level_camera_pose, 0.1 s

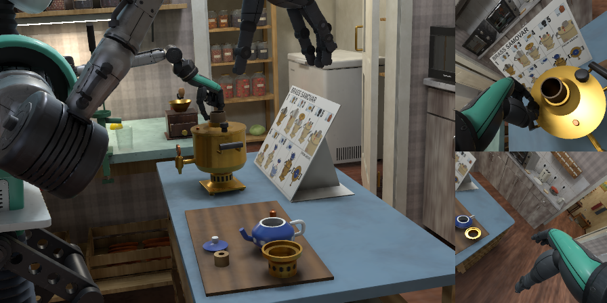R 65 79 752, 0 100 0, 91 -1 42, 96, tips 15 -12 123, 21 106 124, 4 106 125, -13 107 122, -28 104 102. L -67 328 1657, -1 100 0, -95 0 -31, 9, tips 15 -31 124, 15 -65 125, 7 -45 63, -10 -43 56, -22 -42 51. Base. Camera 546, -1 26 97, 100 5 0
R516520438500600500591499542096t500500500i500500500m500500500r500500500l500500500 L483582664499600500405500469009t500500500i500500500m500500500r500500500l500500500 B500500500

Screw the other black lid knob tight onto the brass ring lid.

L483582664499600500405500470015t500505500i500495500m500500503r500501503l500500501
